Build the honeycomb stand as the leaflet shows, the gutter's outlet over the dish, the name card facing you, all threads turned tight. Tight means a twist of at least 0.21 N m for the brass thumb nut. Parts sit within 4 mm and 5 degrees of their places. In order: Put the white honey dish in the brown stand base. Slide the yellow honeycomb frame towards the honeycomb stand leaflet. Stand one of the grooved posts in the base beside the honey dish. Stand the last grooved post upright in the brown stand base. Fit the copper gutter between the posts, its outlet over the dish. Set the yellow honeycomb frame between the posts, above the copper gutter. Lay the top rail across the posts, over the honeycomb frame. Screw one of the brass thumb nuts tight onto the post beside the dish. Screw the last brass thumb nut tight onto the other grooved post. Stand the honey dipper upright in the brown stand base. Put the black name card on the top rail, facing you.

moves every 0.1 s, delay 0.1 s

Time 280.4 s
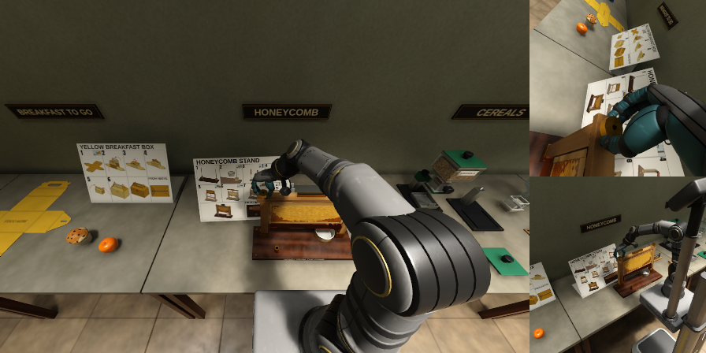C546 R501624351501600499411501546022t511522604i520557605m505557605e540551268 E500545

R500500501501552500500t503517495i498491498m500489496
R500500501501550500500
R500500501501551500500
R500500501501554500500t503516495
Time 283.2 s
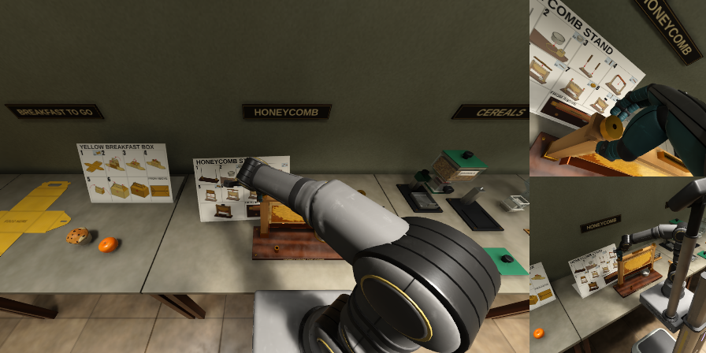C546 R501624351500600498521502598039t513514604i520565605m506565606e539551264 E500545

R501499502501445501500
R501498503502447500500
R501498503502448500500
R501499502501446501500
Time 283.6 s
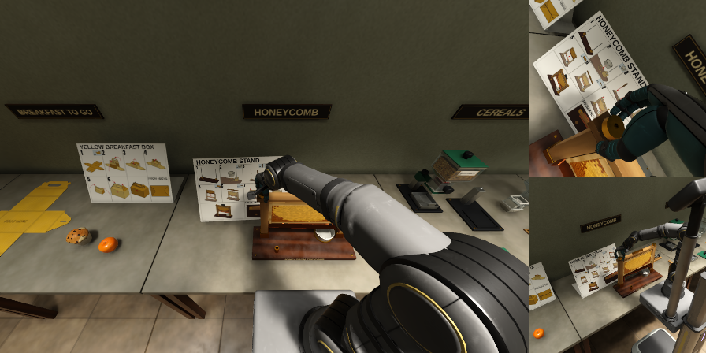C546 R501624351500600498461502592039t513514604i520565605m506565606e544551261 E500545

R500499502501443501500
R499498502501437502500
R498497502501431502500
R499497502501427502500e457517553
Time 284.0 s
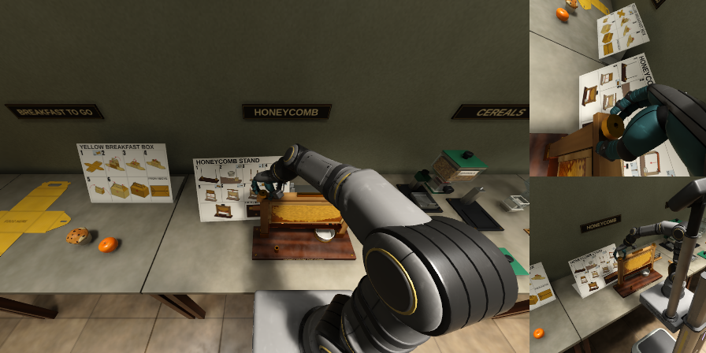C546 R501625351502600498416502554039t513514604i520565605m506565606e540551268 E500545

R499498502501425502500
R500499500500424502500
R500500500499425502500
R501501499498442501500
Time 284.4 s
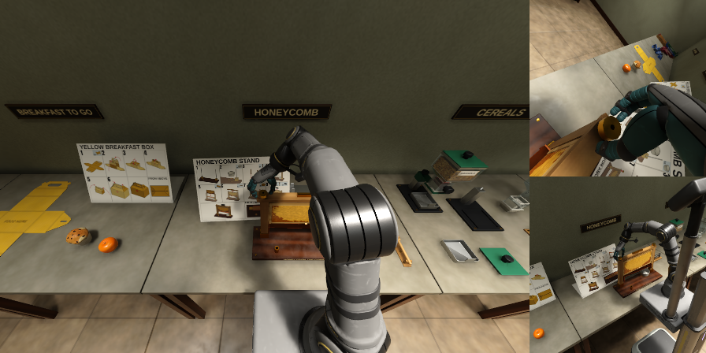C546 R501624351501600501402501478039t513514604i520565605m506565606e528557284 E500545

R501501499499465501500
hold
hold
R501499500
